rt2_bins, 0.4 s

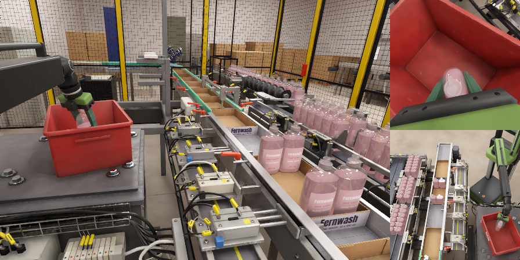R 766 655 98, 34 14 -93, 37 -93 0, 48. Camera 265 -194 425, 78 51 -36, 55 -83 3

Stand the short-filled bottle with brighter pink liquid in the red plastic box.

0 128 128 98 129 126 128 157
